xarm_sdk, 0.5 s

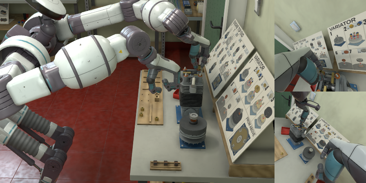R 719 -443 287, 0 0 -100, 94 35 0, 9, tips 24 37 133, 26 79 135, 9 54 93. L 880 -112 245, 5 3 -100, -82 -57 -6, 1, tips 19 -42 153, 27 -71 154, 9 -55 88. Base. Camera 686 -1513 896, -5 87 -49, 100 5 -1
right.set_servo_cartesian([719.1, -443.5, 286.5, 179.9, -0.2, 110.2])
right.set_gripper_position(62)
right.move_thumb(24.0, 37.5, 133.0)
right.move_index(26.2, 78.8, 135.4)
right.move_middle(8.8, 54.1, 92.7)
left.set_servo_cartesian([880.1, -111.5, 245.4, -176.7, -0.2, -55.0])
left.set_gripper_position(6)
left.move_thumb(19.5, -41.8, 152.6)
left.move_index(27.2, -71.4, 154.3)
left.move_middle(9.0, -54.6, 87.5)
base.move(0.0, 0.0, 0.0)

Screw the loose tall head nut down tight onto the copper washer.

right.set_servo_cartesian([719.1, -443.4, 286.5, 179.9, -0.2, 110.2])
right.set_gripper_position(64)
right.move_thumb(24.2, 37.5, 133.1)
right.move_index(25.8, 78.8, 135.3)
right.move_middle(8.8, 54.2, 92.3)
left.set_servo_cartesian([880.2, -111.2, 245.1, -176.7, -0.2, -55.0])
left.set_gripper_position(0)
left.move_thumb(12.7, -52.6, 151.4)
left.move_index(34.2, -63.3, 153.1)
left.move_middle(9.0, -54.6, 87.2)
